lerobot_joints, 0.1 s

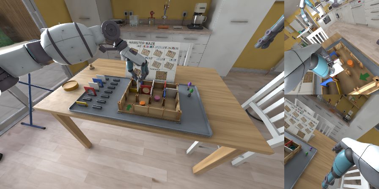R joints 127 67 -56 113 -102 95 -138, 693 -351 367, 0 0 -100, 100 0 0, 119, tips 21 -14 152, 30 130 154, 6 130 155. L joints 123 52 -79 99 119 -69 -47, 723 137 168, 0 -8 -100, 2 100 -8, 0, tips 22 -49 152, 29 -69 154, 6 -69 154. Torso joints 271. Base. Head 12 42. Camera 262 17 476, 73 15 -67, 21 -98 0
{"right_j1.pos": 127.4, "right_j2.pos": 66.8, "right_j3.pos": -56.1, "right_j4.pos": 113.4, "right_j5.pos": -102.4, "right_j6.pos": 95.3, "right_j7.pos": -138.1, "right_grip.pos": 100, "right_thumb_x.pos": 21.3, "right_thumb_y.pos": -13.6, "right_thumb_z.pos": 151.9, "right_index_x.pos": 29.9, "right_index_y.pos": 129.6, "right_index_z.pos": 153.6, "right_middle_x.pos": 5.7, "right_middle_y.pos": 130.3, "right_middle_z.pos": 154.5, "left_j1.pos": 123.2, "left_j2.pos": 51.8, "left_j3.pos": -79.1, "left_j4.pos": 99.4, "left_j5.pos": 118.8, "left_j6.pos": -68.7, "left_j7.pos": -47.2, "left_grip.pos": 0, "left_thumb_x.pos": 21.9, "left_thumb_y.pos": -48.8, "left_thumb_z.pos": 151.8, "left_index_x.pos": 29.2, "left_index_y.pos": -69.1, "left_index_z.pos": 153.5, "left_middle_x.pos": 6.4, "left_middle_y.pos": -69.0, "left_middle_z.pos": 153.8, "t1.pos": 271.0, "forward.pos": 0.0, "left.pos": 0.0, "turn_left.pos": 0.0, "pan.pos": 12.0, "tilt.pos": 42.1}

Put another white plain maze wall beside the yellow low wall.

{"right_j1.pos": 127.4, "right_j2.pos": 66.8, "right_j3.pos": -56.1, "right_j4.pos": 113.4, "right_j5.pos": -102.4, "right_j6.pos": 95.3, "right_j7.pos": -138.1, "right_grip.pos": 100, "right_thumb_x.pos": 21.2, "right_thumb_y.pos": -13.5, "right_thumb_z.pos": 151.9, "right_index_x.pos": 30.0, "right_index_y.pos": 129.5, "right_index_z.pos": 153.6, "right_middle_x.pos": 5.7, "right_middle_y.pos": 130.2, "right_middle_z.pos": 154.5, "left_j1.pos": 122.2, "left_j2.pos": 52.0, "left_j3.pos": -79.0, "left_j4.pos": 99.5, "left_j5.pos": 118.6, "left_j6.pos": -68.2, "left_j7.pos": -47.9, "left_grip.pos": 0, "left_thumb_x.pos": 23.6, "left_thumb_y.pos": -61.5, "left_thumb_z.pos": 147.1, "left_index_x.pos": 29.0, "left_index_y.pos": -60.3, "left_index_z.pos": 150.3, "left_middle_x.pos": 6.6, "left_middle_y.pos": -64.9, "left_middle_z.pos": 152.4, "t1.pos": 271.0, "forward.pos": 0.1, "left.pos": 0.1, "turn_left.pos": 0.0, "pan.pos": 12.0, "tilt.pos": 42.1}
